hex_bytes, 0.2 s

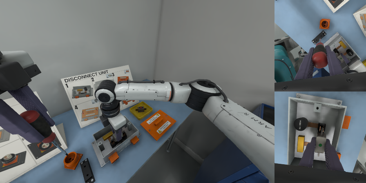R -96 426 245, 1 100 0, 65 0 -76, 23. L -232 202 131, 1 100 1, -10 -1 100, 29. Base. Camera 1340, 0 57 82, 100 0 0

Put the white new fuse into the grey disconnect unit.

80D7F68487F67877FFFFF800800800800800800FFF800800800
